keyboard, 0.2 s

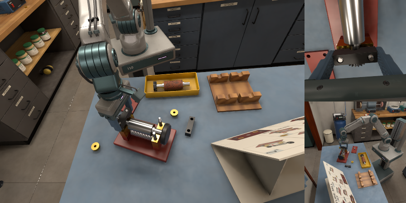R -147 433 292, -1 100 -1, -37 -1 -93, 71. Camera 548, -10 77 63, 99 12 0

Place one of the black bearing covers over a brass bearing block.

> f4 x10
